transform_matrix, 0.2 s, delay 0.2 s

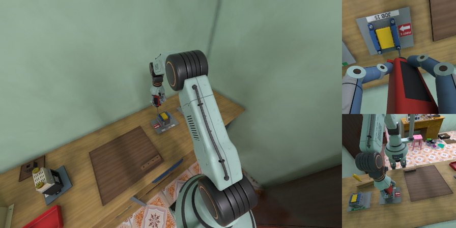R 599 -118 220, 5 5 -100, 72 69 7, 35, tips 0 -19 144, 29 7 145, -21 17 145. Base. Camera 34 164 768, 55 -39 -73, -58 -82 0
matrix: -0.695 0.717 0.052 0.599 0.719 0.693 0.051 -0.118 0.000 0.073 -0.997 0.220; gripper: 0.035; thumb: 0.000 -0.019 0.144; index: 0.029 0.007 0.145; middle: -0.021 0.017 0.145
base: 0.000 0.000 0.000

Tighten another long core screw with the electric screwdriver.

matrix: -0.695 0.717 0.051 0.598 0.719 0.693 0.051 -0.118 0.001 0.073 -0.997 0.209; gripper: 0.020; thumb: 0.000 0.000 0.133; index: -0.007 -0.004 0.127; middle: 0.007 -0.004 0.127
